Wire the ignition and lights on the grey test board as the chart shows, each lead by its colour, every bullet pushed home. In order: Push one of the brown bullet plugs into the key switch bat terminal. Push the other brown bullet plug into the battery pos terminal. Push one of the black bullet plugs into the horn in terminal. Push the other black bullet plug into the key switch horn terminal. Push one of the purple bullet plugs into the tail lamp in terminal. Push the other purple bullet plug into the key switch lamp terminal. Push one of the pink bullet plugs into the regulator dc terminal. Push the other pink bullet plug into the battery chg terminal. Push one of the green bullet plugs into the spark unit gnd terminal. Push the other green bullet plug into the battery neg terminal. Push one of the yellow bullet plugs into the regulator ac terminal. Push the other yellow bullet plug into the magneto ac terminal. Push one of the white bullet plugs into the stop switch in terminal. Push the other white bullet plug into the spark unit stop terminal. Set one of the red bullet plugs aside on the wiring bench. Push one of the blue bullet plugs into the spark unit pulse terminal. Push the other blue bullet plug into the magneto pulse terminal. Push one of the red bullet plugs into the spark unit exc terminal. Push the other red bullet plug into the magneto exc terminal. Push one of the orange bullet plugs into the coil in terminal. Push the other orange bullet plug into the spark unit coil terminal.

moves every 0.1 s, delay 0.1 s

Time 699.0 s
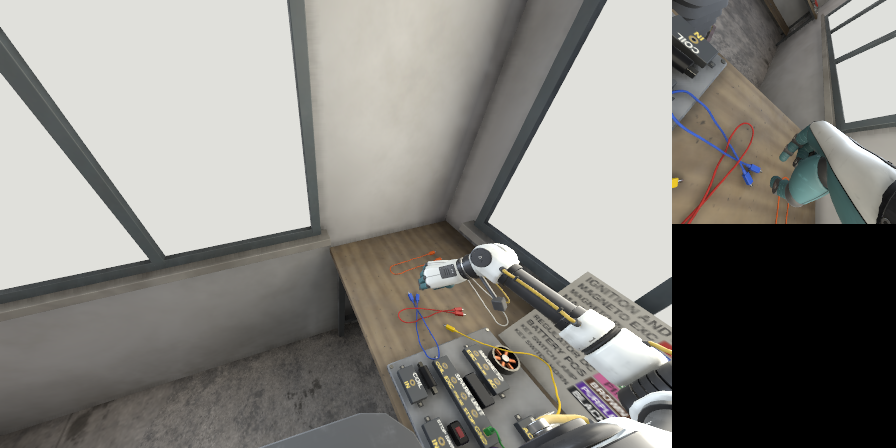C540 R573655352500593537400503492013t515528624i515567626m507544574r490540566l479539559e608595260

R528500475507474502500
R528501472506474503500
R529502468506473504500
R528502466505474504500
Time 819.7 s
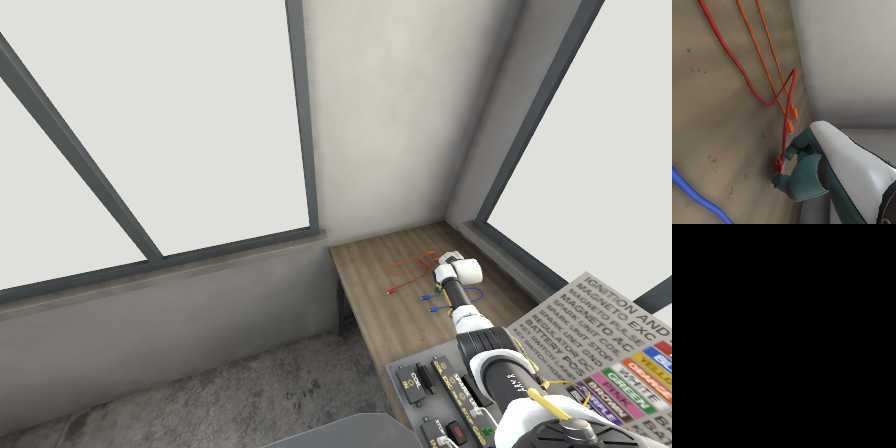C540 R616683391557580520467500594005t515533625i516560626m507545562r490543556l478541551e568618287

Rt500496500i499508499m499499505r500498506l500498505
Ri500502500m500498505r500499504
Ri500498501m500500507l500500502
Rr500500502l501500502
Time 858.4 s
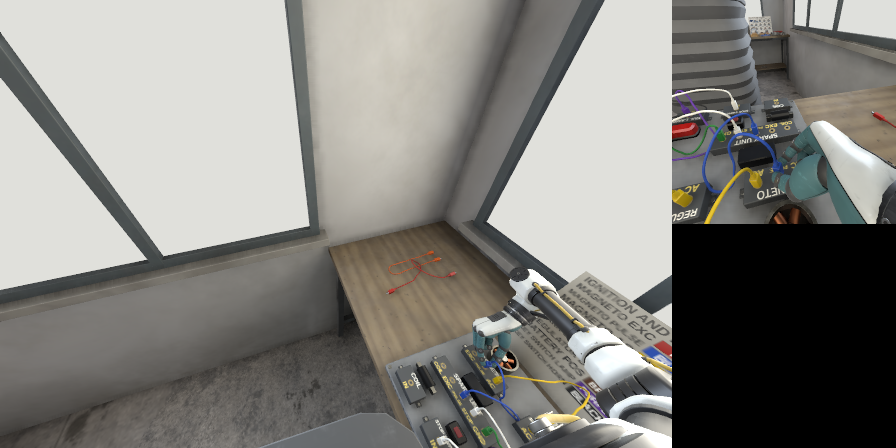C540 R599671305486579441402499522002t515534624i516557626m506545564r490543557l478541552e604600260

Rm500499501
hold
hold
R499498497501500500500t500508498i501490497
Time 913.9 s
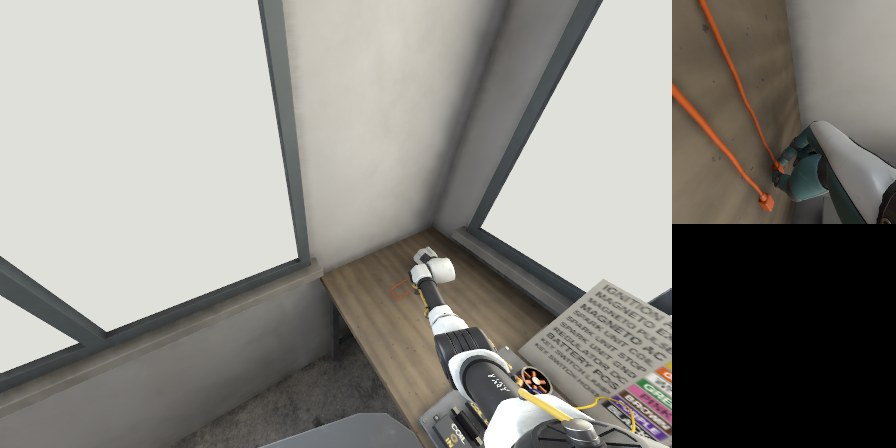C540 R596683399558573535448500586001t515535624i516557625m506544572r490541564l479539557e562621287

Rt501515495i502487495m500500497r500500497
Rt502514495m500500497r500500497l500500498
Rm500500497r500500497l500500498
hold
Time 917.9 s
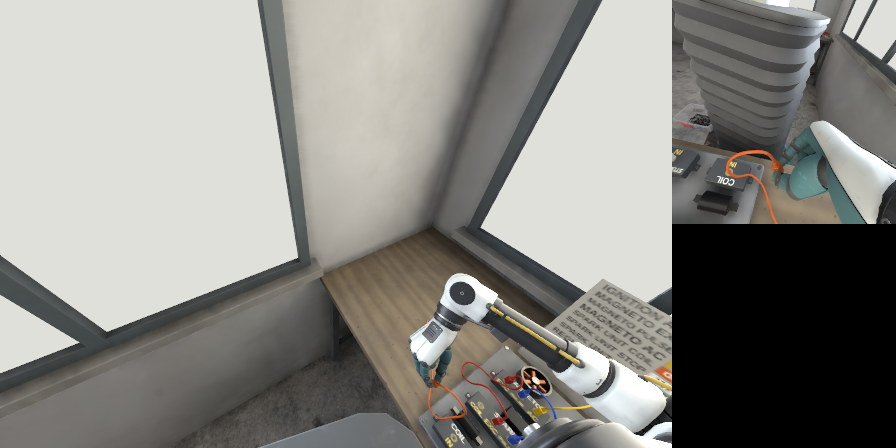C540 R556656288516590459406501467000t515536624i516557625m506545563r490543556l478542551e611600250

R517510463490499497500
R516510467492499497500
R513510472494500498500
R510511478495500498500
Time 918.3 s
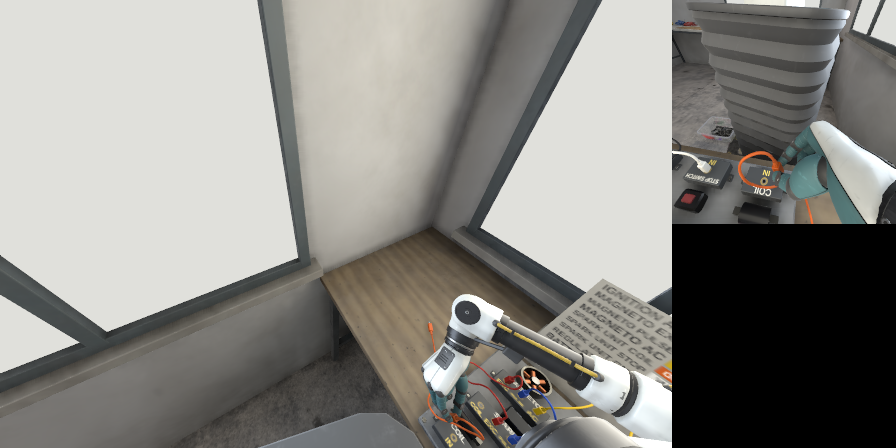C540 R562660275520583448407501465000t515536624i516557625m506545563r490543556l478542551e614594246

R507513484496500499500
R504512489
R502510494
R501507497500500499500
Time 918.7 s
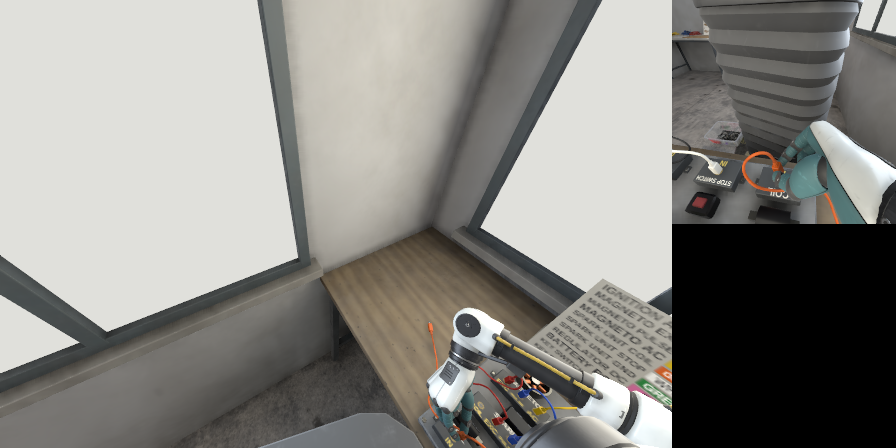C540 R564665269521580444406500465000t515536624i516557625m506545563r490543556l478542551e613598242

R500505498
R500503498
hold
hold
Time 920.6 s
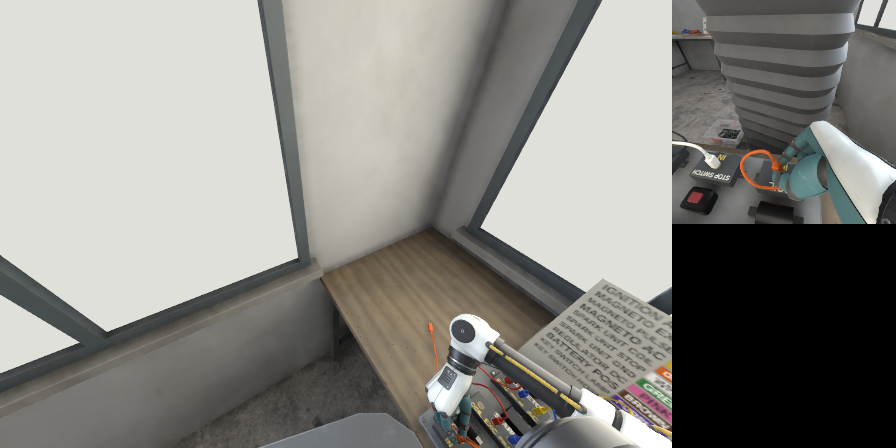C540 R565671269521580444407500465000t515536624i516557625m506545563r490543556l478542551e608606238

hold
R501500499t504520492i504480492
R500500500500500501500
R500500501t503521492i501479491
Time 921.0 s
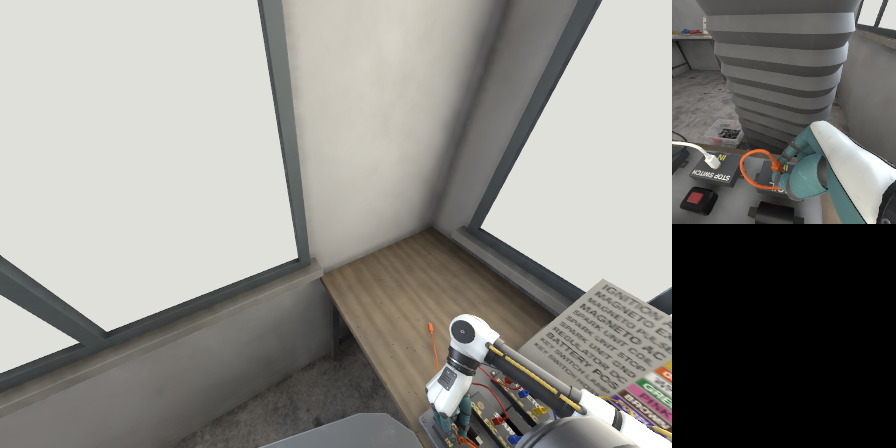C540 R565671269522580444407500465000t516536624i519557626m506545563r490543556l478542551e608606237

R499501501i495479490
Rt508519493
R500502500t512520492i501480491
Ri502482492
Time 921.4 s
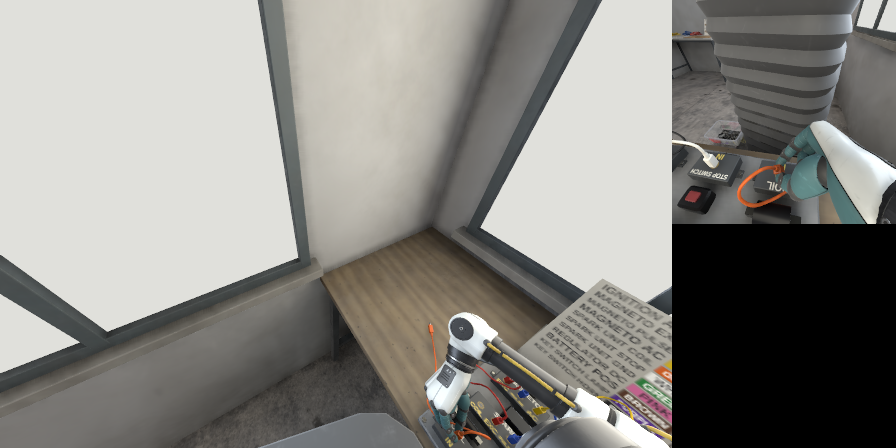C540 R565671270521580443407499464000t510536624i517555625m506545563r490543556l478542551e607607238

hold
Rt512522491i503483493
hold
hold
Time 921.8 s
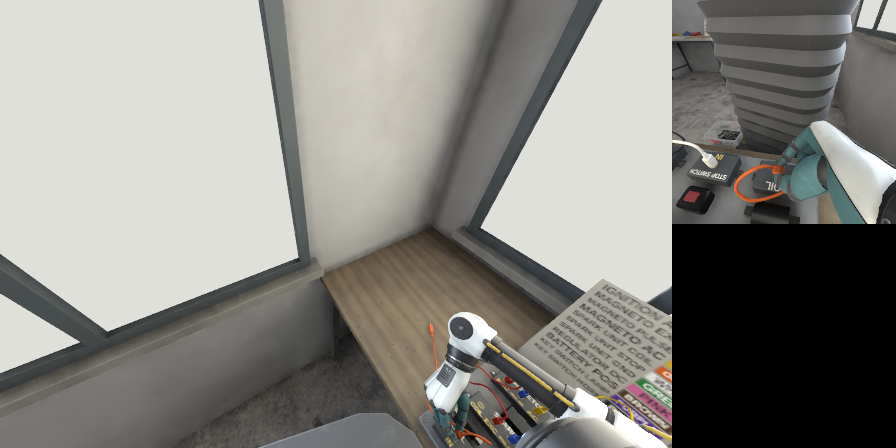C540 R565671270520580443407499464001t512535624i516555625m506545563r490543556l478542551e607608238

R502502499
hold
Rt503521492
hold
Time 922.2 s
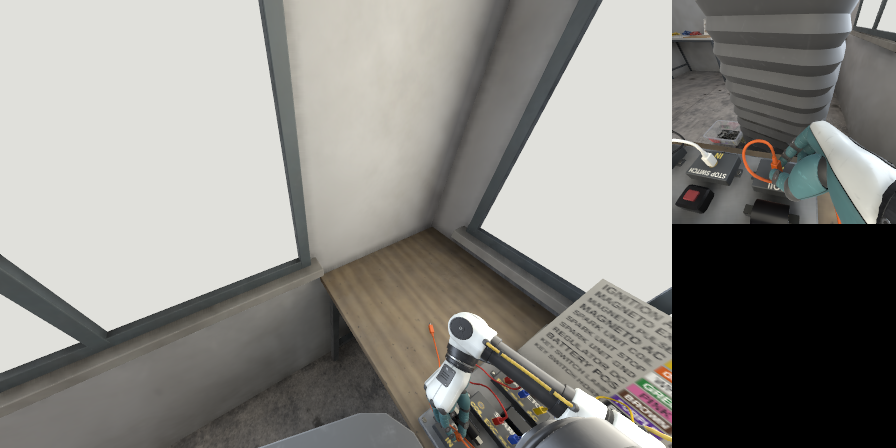C540 R565671270520580443407499464000t522536624i516556625m506545563r490543556l478542551e607608238

Rt497519493
Ri504480491
hold
hold
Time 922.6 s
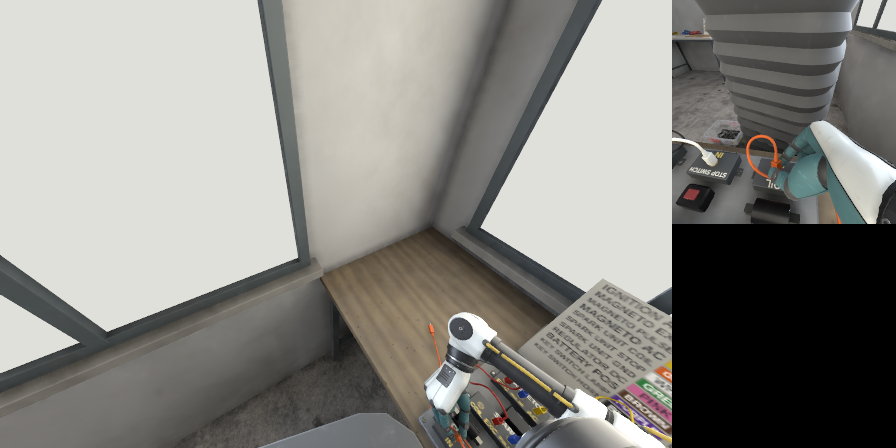C540 R565671270521580443407499464000t522536624i516557626m506545563r490543556l478542551e606608238

Rt496520492
hold
Rt495520492
Rt495518493i504481492
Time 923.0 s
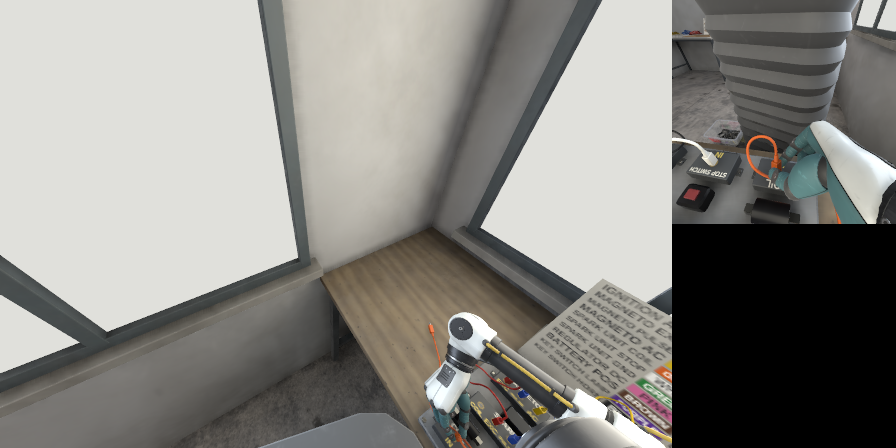C540 R565671270521580443407499464000t522536624i516557625m506545563r490543556l478542551e607608238

R500498498
R500496498t495517494i501481492
R499493497
R498492497t504515495
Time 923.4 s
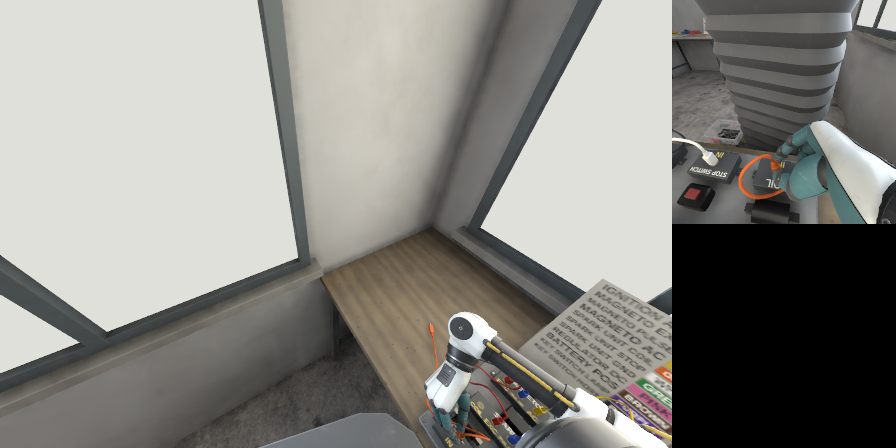C540 R565671270521580444407499464000t514537623i524556626m506545563r490543556l478542551e607607238

R499492497t508515495
R501495498
R501497498i499483492
hold
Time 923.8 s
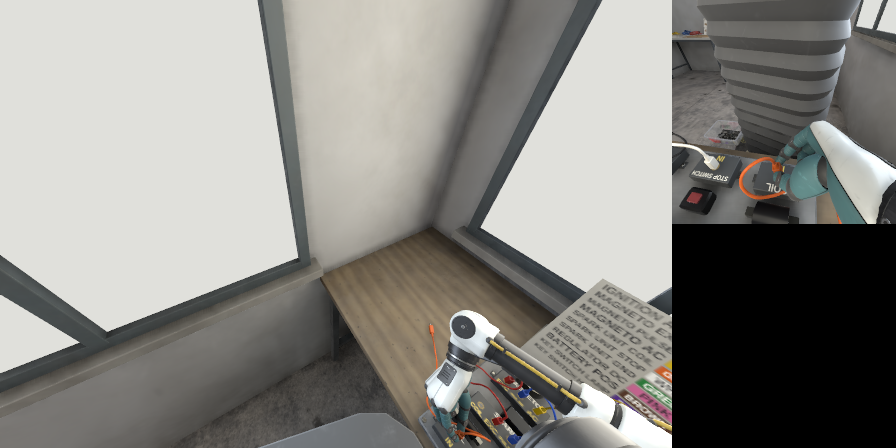C540 R565669270521580444407499464000t514536624i520557626m506545563r490543556l478542551e609604239

Ri501484493
hold
hold
R500500497
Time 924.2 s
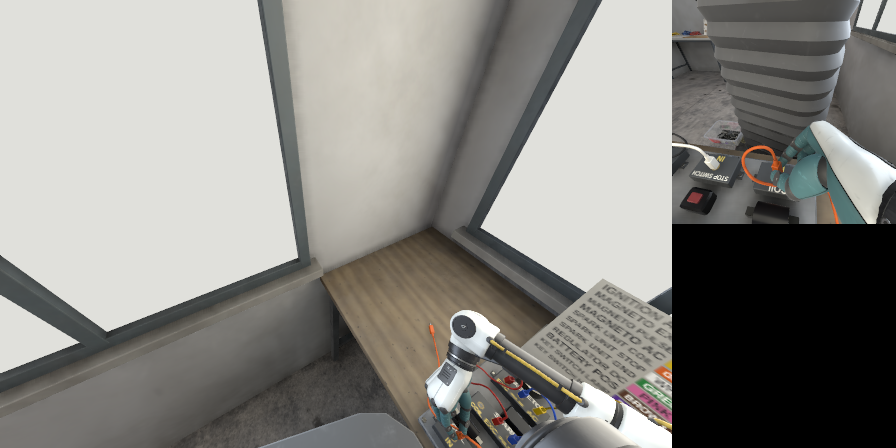C540 R565669270521580444407499464001t518535624i516556625m506545563r490543556l478542551e609604239

R500502496
R500504496
R500504497t501517494i503485494
R500503498
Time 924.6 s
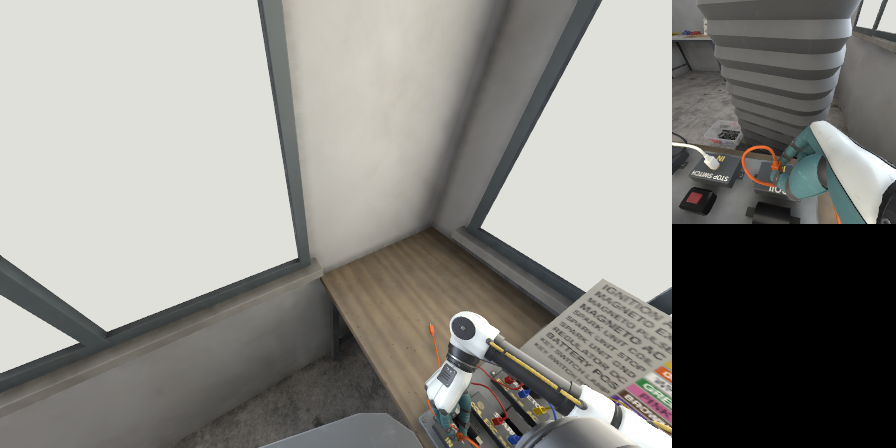C540 R564670270521580443407499464001t518535624i516556625m506545563r490543556l478542551e608605238

R501502498
hold
hold
hold
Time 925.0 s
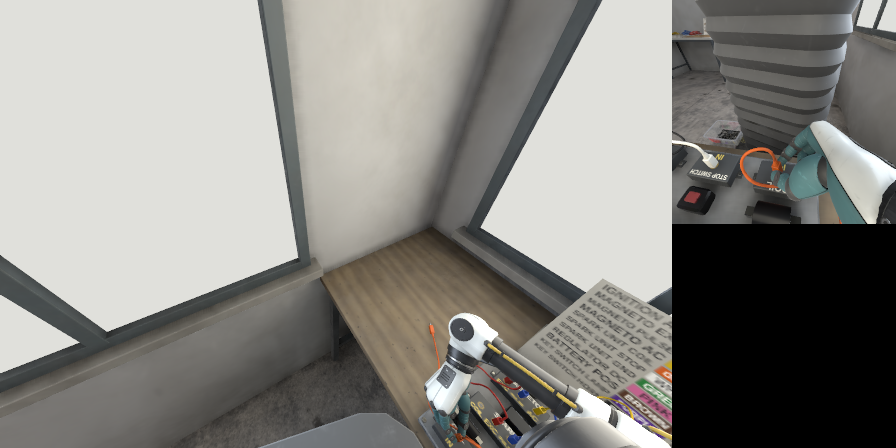C540 R565671269521580443407499464001t517535624i517557625m506545563r490543556l478542551e607607238

R500500499500500501500t501520492i502481492
R500501500499500502500t501521492i502480492
R500502500
R500502501500501501500
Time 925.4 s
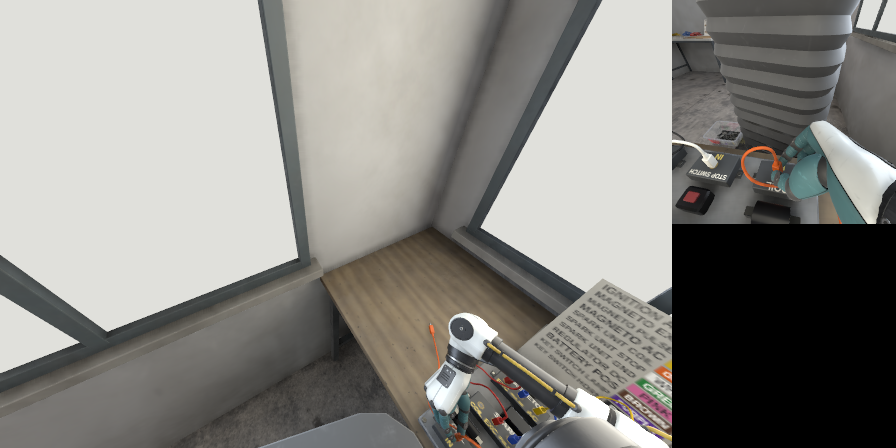C540 R565671270520580443407497464000t517536624i516557625m506545563r490543556l478542551e607608238

Ri504480491
hold
hold
hold
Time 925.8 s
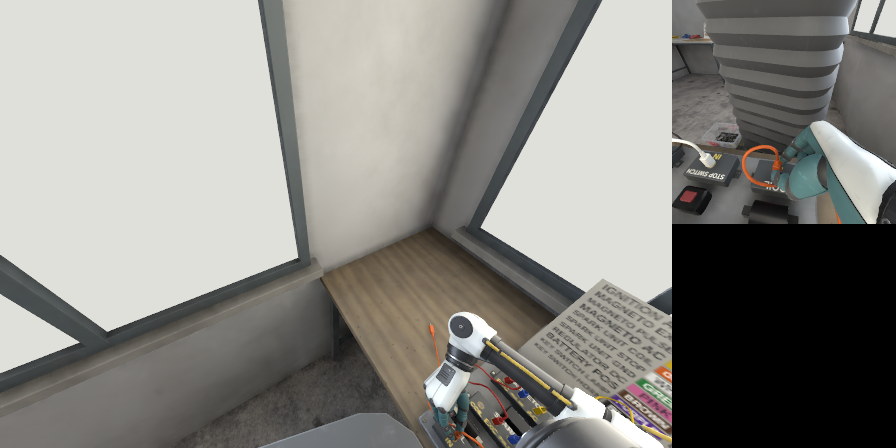C540 R564671270518580442406496465000t517536624i516557625m506545563r490543556l478542551e606608238

R502502498t501527488i505474487
R504503497t501528487i505472486
R504504497t501529487
hold
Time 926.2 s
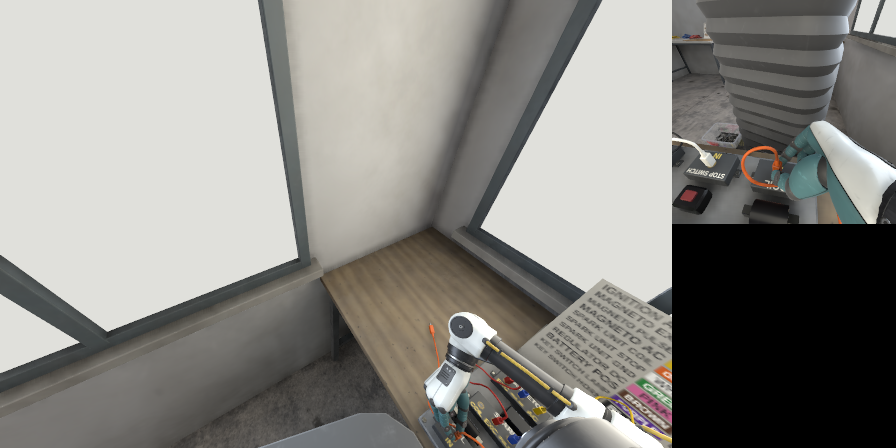C540 R565672270518580442406496465000t517536624i517557625m506545563r490543556l478542551e606608238

R502504498
R502503498
hold
hold
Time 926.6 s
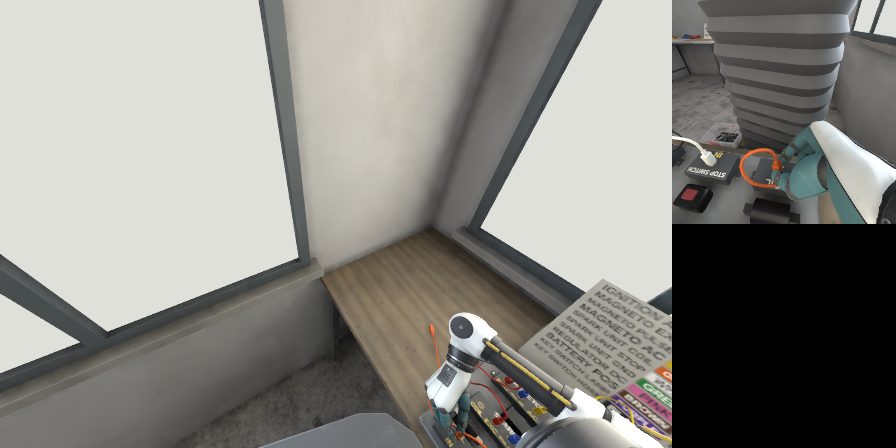C540 R565672270518580442406496465000t517536624i517557625m506545563r490543556l478542551e606609238

hold
Rt503533483i506467481
R502503498t503534482i506466480
R502504498
hold
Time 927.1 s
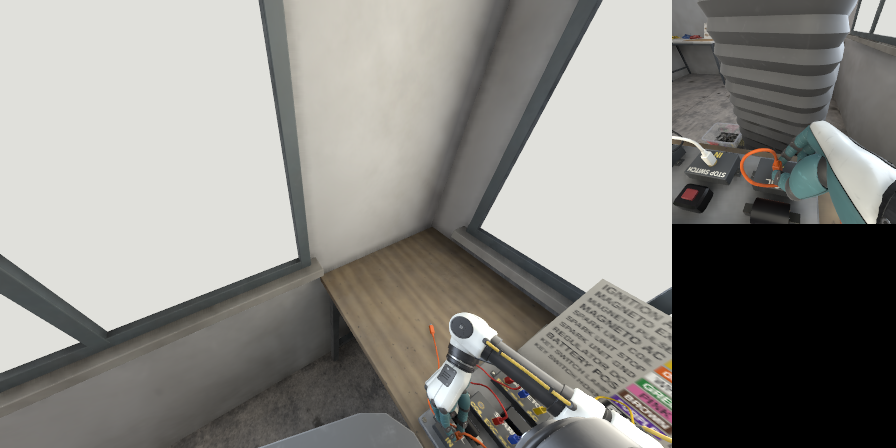C540 R565672270518580442406496465000t517537624i517557625m506545563r490543556l478542551e606609238

hold
R502504497i507465480
hold
hold
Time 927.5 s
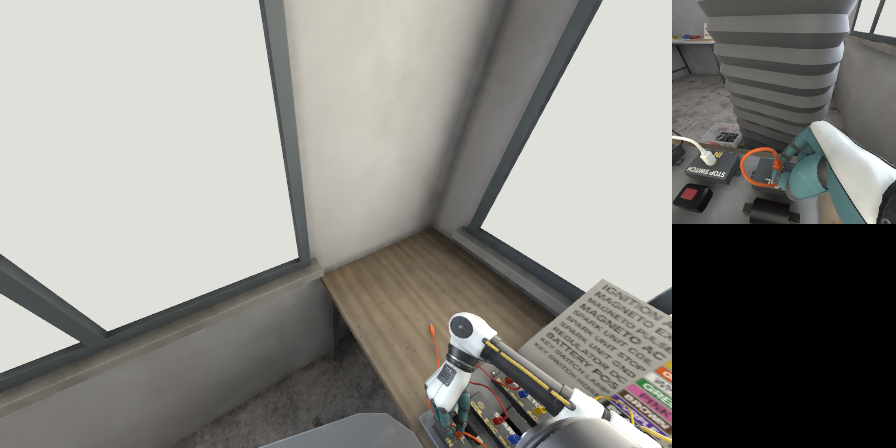C540 R565672271518580442406496465000t517537624i517557625m506545563r490543556l478542551e606609238

hold
R502505497t504538478i509461474
Rt504539477i509460473
R502505497t504539477i509459473
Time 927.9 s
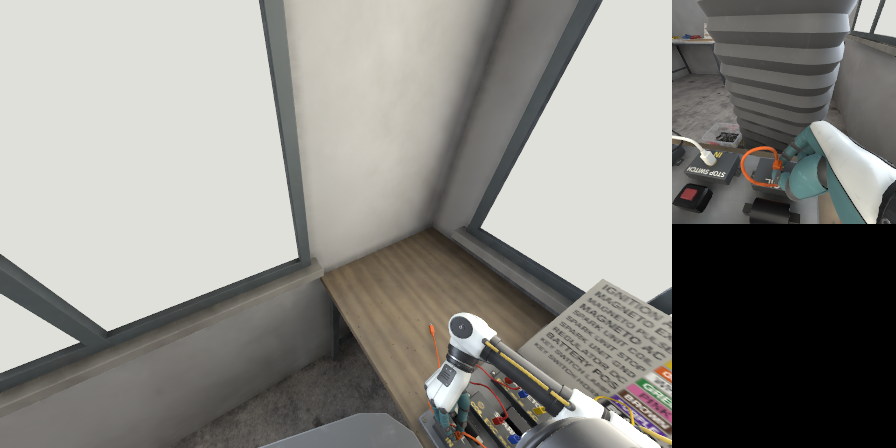C540 R565673270518580442406496465000t517537623i516557625m506545563r490543556l478542551e606609238

R502505497
R502505497
R502505497t503536479i510456471
hold
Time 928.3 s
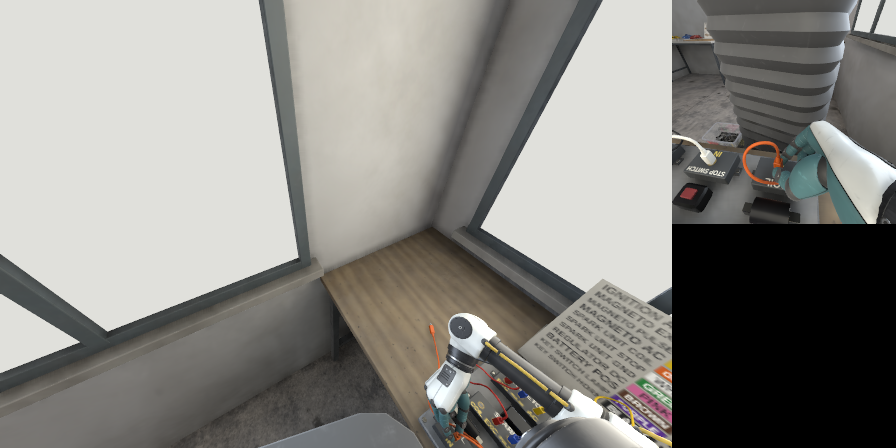C540 R565673270518580442406496465000t518540622i516559625m506545563r490543556l478542551e606610238

hold
Rt503537478i509457473
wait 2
R503505496
hold
R503505496
R503505496
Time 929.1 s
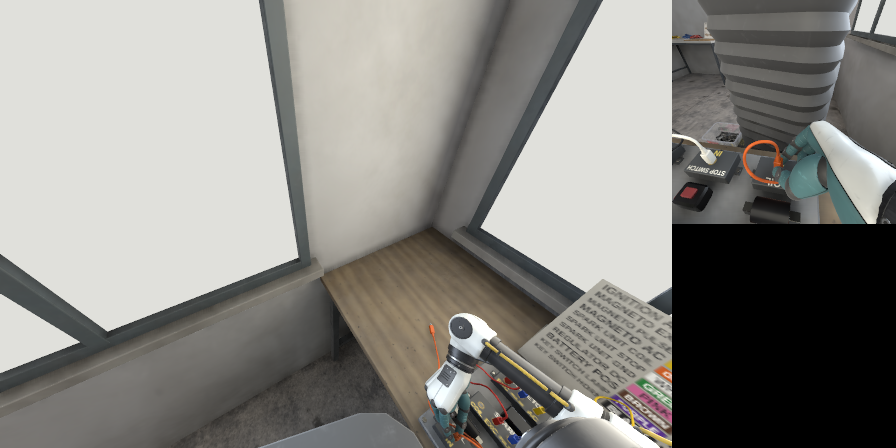C540 R566673270518580442406496465000t518541622i516560626m506545563r490543556l478542551e606609238

R504505496
hold
hold
R503505496
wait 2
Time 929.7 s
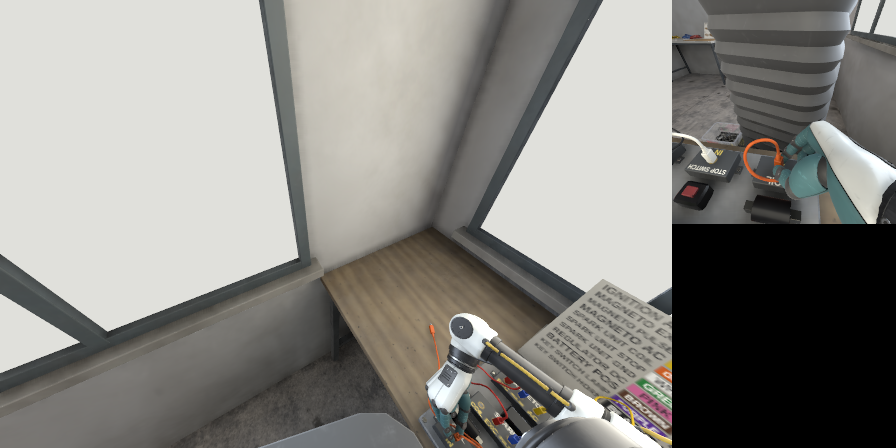C540 R566673270518580442406496465000t518542622i516562626m506545563r490543556l478542551e606609238

R502503496t501518492i504474490
R501502497t500499500i500499500
R501500497t500498500i500502500
R500498497t499496500i499504500
R497492496501500499500
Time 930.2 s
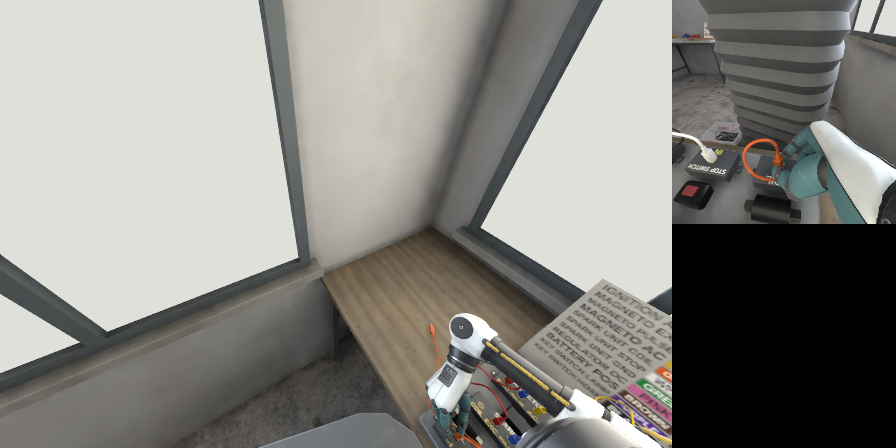C540 R566673270518580442406496465000t519540622i516564627m506545563r490543556l478542551e606609238

R495486495501500498500
R496482496501500497500i500499500
R499481496501500497500
R500487497t501502499
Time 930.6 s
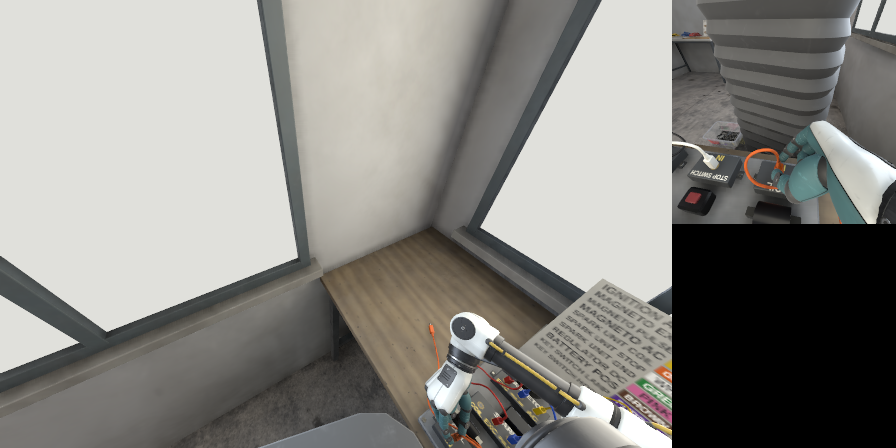C540 R564669270520580443406498465005t518536622i516566626m506545563r490543556l478542551e609605239

R501494497t500498500i500499499m500500502r500499502l500499501
Rt499496501m500498504r500498504l500498504
Rt498495502i500499499m500499508r500499503l501498506
Rt497496502m500499504r500499506l500500504
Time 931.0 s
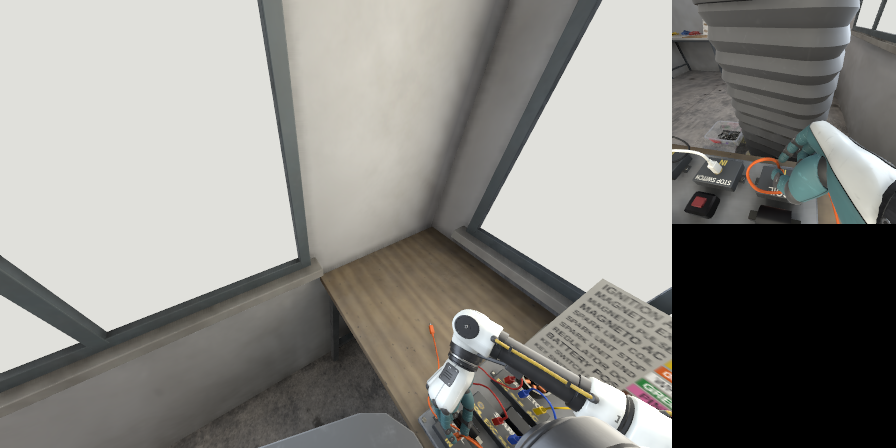C540 R564666269521580444406500465004t518535622i516565626m506545565r490542558l478541552e612600241

Rt498500501i500495500m500500507r500499507l501499505
R501500499t499502501i500496500
R501501500t499503500i500495500
R501501499t499504500i500496500
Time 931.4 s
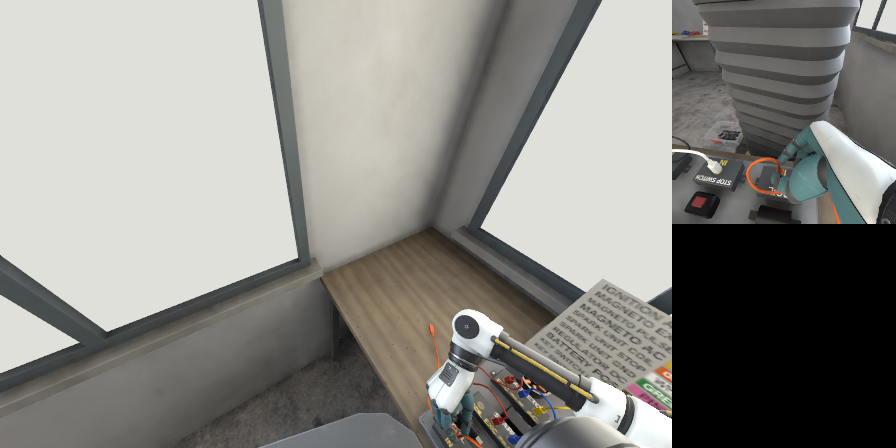C540 R565666269521580443406500465004t515533624i516561625m506543573r490540565l479539559e612600241

R501501498t501511496i502489496m500500499r500500499
R501501498t500502500i500498500m499500500r501500500
R501502498t501512496i502487495m500500499r500500499l500500499
R501503498t503524489i505476488m500500497r500500497l501500497
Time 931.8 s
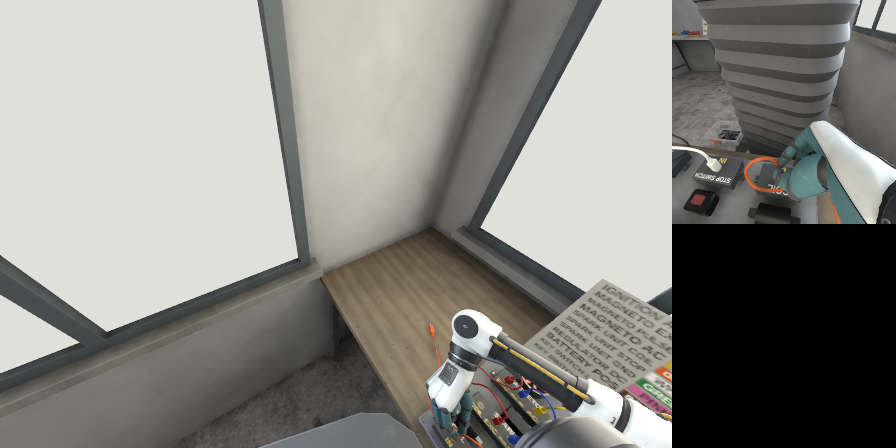C540 R565667270521580443406500465000t515538623i516555624m506544574r490540566l479539559e611601240

R501504498t504529485i506471484
R501505498t503523489i505477488m500500497r500500497l501501497
R502507498t502521491i504479490m500500497r500500497
R503508498t501518493i503482492m500500497l500500498
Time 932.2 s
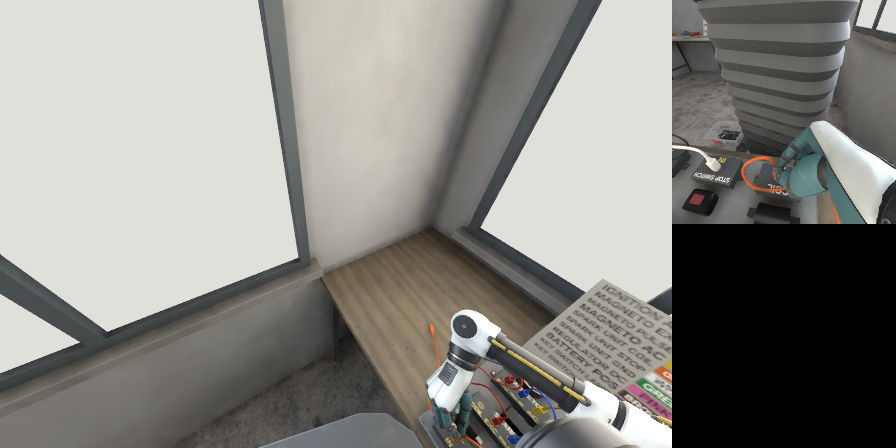C540 R565668270521580443406500465000t516541623i517552624m506544571r490540563l479539556e610603240

R504510498t500513495i502487495m500500497r500500497l500500498
R504511497t499509497i501491497m500500497l500500498
R504511496t498506498i500495498m500500497r500501497l500501498
Rt499504499i500497499m500500497l500501498
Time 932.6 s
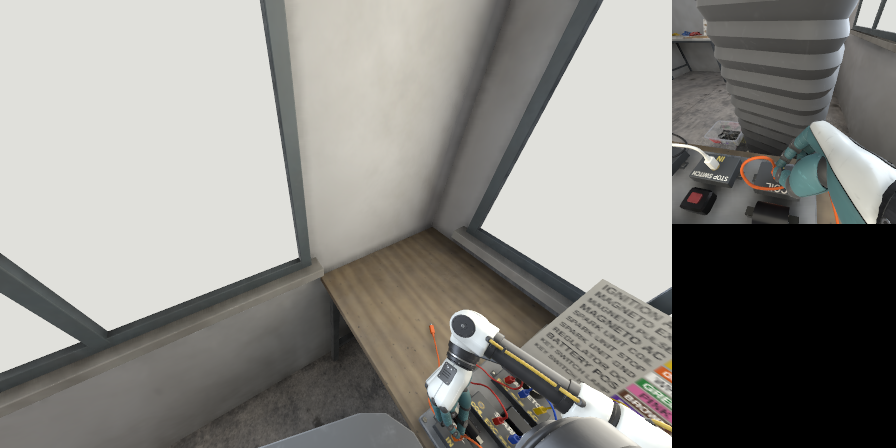C540 R565669271521580443406499465000t517541623i518551624m506544567r490540559l479540553e609605240

R505508495t498502500i499499500m500501498l500501499
Rt498501500i499500500m500500501r499501500l500501501
Rt498500500m500500503r499501502l500500502
R501499498500500500500t498499500i499501500m500499504r500500503l501499503
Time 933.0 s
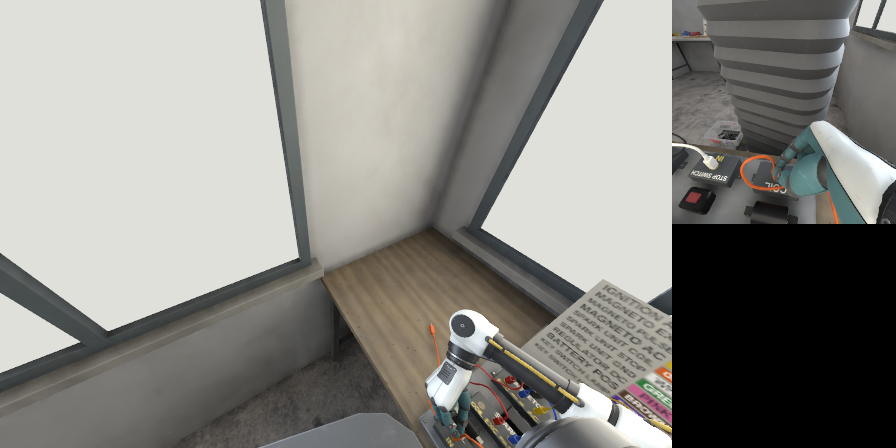C540 R565669271521580443406499465000t517541623i517552624m506544564r490541557l478541552e609606239

Rm500500503r500500503
Rm500500502l501499502
Ri500499500m500500502r500500502
Rl500500501
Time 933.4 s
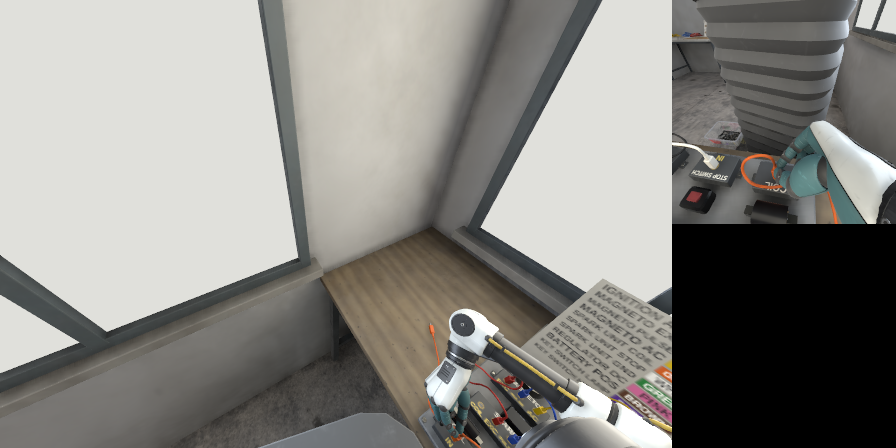C540 R565669271521579443407499465000t515540623i517553625m506544568r490541561l479540555e608606239

R499498497
hold
hold
R501499498
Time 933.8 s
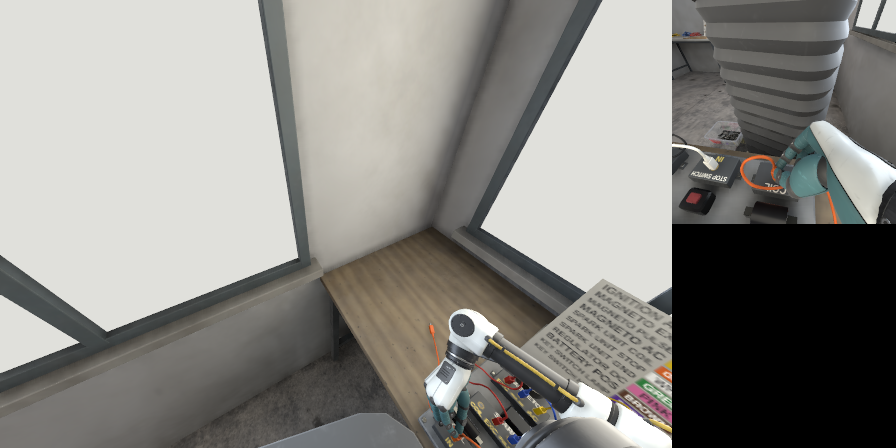C540 R564668271521579443406499465000t515540623i517553625m506544570r490541562l479540556e608606239

hold
Rt500497501i499503501m500500501r500500501l500500501
Rt500492501i499509501m500500502r500500502l500500502
Rt500488501i499512500m500499503r500499503
Ri499510500m500500502r500499503l500500502
Rm500500502
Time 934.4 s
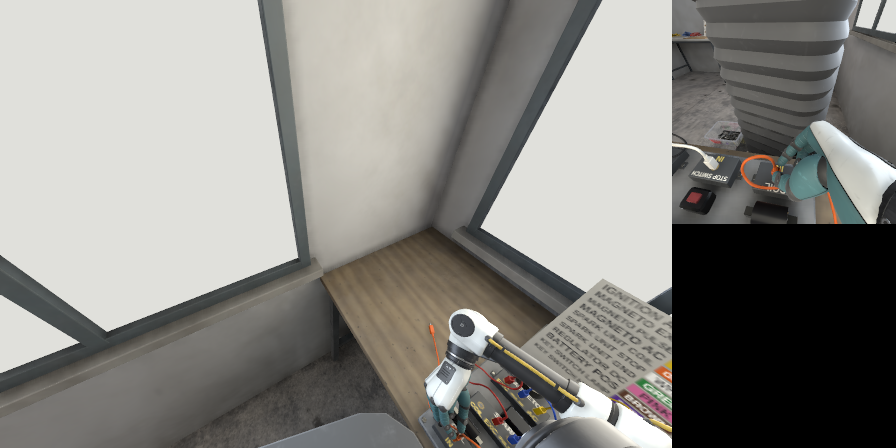C540 R564668271521579443407499464004t515533624i516561625m506543572r490541564l478540558e608606239

hold
Rl501499501
R500500498
R502504496
R504507495501500499500
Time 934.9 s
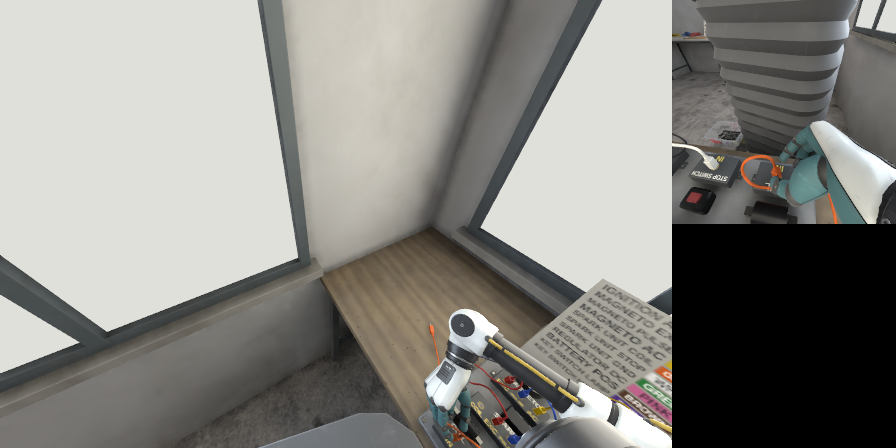C540 R564669271521579443407499464012t515527624i515566626m506543574r490540566l479539560e608606239

R504503496
R502496499
R499489503501501500500
R497485507
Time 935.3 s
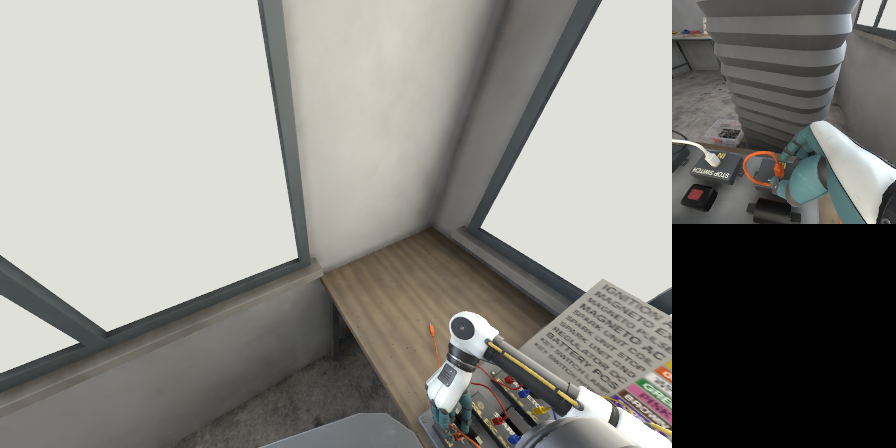C540 R565670270521580444407500464013t515527624i515566626m506543574r490540566l479539560e608606239

R495482514502502501500
R494480521503503502500
R493478530506505503500
R492479537509507504500
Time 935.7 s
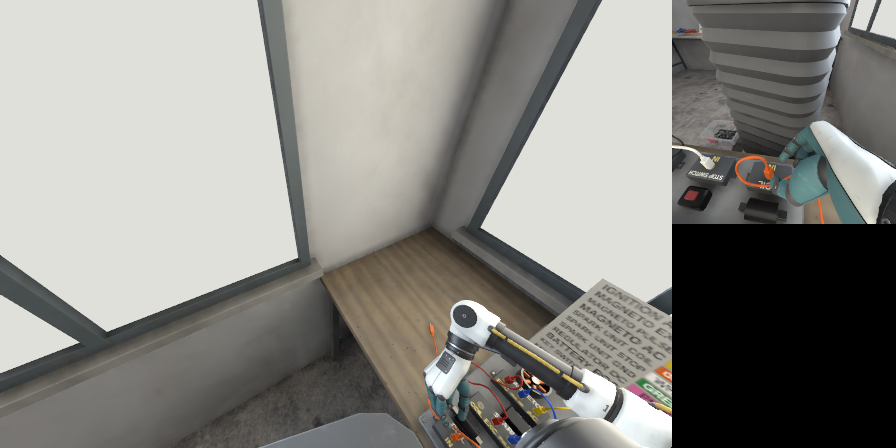C540 R563664276519581445406500467013t515527624i515566626m506543574r490540566l479539560e611601244

R493481546514509505500
R494485552518510506500
R495489557523511506500
R496495560526511506500
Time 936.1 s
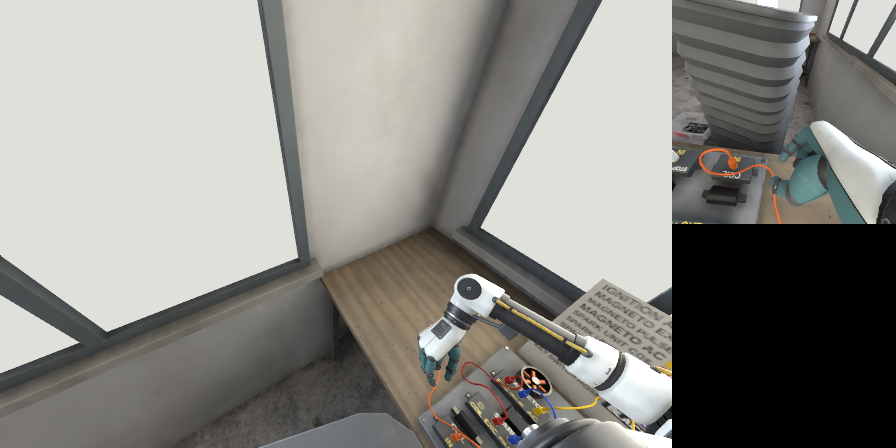C540 R560657295509590458403498477013t515527624i515566626m506543574r490540566l479539560e613594252

R499500560530510505500
R501505560532510504500
R503510558534509502500
R504514556535509502500
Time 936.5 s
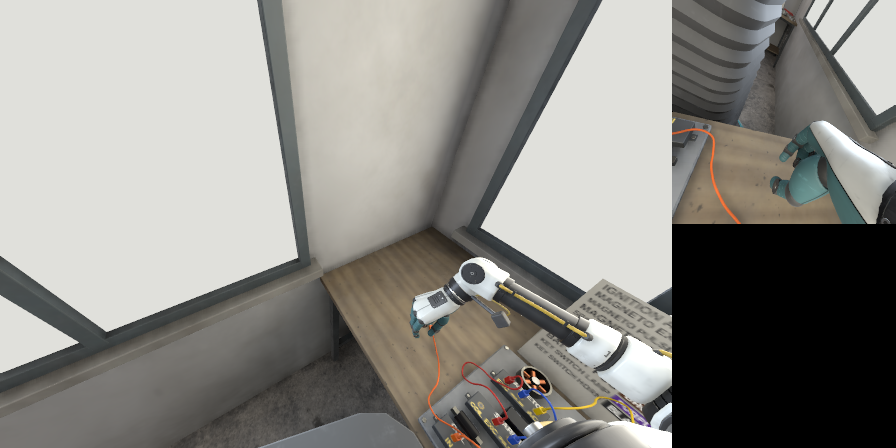C540 R559657321499600494401498490013t515527624i515566626m506543574r490540566l479539560e614592255

R506517552535508500500
R507519547533507500500
R506519538529505499500
R505516530523504499500
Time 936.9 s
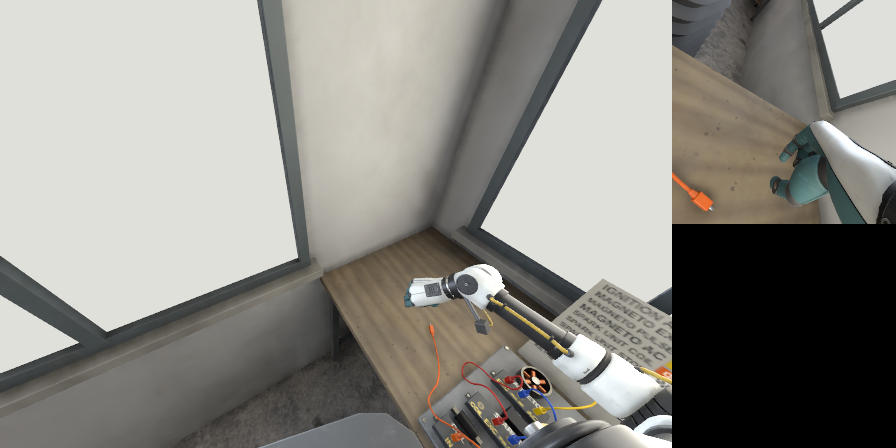C540 R561663345499593537400499500013t515527624i515566626m506543574r490540566l479539560e609602252

R504511520517503498500
R503507512511502498500
R501503504506501499500
R501501500
